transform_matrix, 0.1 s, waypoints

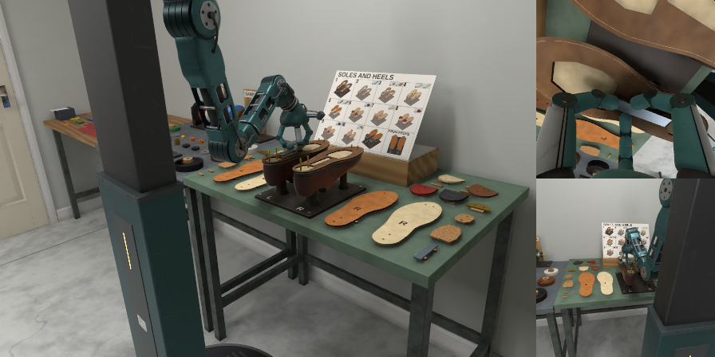R 475 65 144, 8 0 -100, -99 7 -8, 20, tips 0 -19 135, 14 8 136, -17 10 137. Base. Camera -479 -879 553, 61 71 -35, 74 -67 -6
matrix: -0.066 -0.995 0.076 0.475 -0.998 0.066 0.000 0.065 -0.005 -0.076 -0.997 0.144; gripper: 0.020; thumb: 0.000 -0.019 0.135; index: 0.014 0.008 0.136; middle: -0.017 0.010 0.137
base: 0.000 0.000 0.000

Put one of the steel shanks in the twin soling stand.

matrix: -0.064 -0.995 0.074 0.475 -0.998 0.064 -0.001 0.065 -0.004 -0.074 -0.997 0.141; gripper: 0.005; thumb: 0.000 -0.018 0.135; index: 0.010 0.007 0.134; middle: -0.011 0.007 0.133
